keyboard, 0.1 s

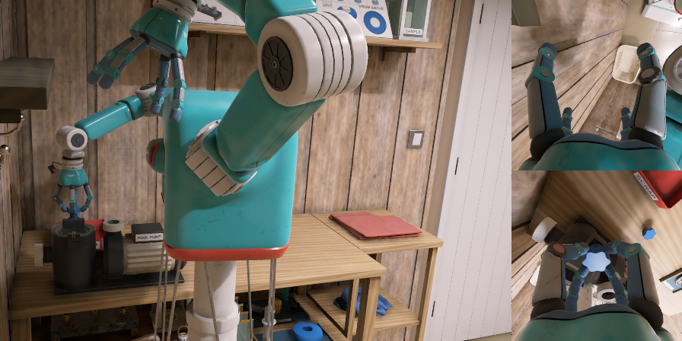R -516 500 1437, 1 100 0, 96 -1 28, 35, tips 0 -24 122, 24 0 122, 0 24 123, -24 0 122. L -172 76 727, -37 91 -21, 26 32 91, 126, tips 0 73 123, 73 0 123, 0 -73 123, -73 0 123. Base. Camera 709, 2 23 97, 100 -6 0

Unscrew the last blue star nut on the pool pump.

R> e10 z8 thumb 0 -5 0 index 3 0 0 middle 0 3 0 ring -4 0 0
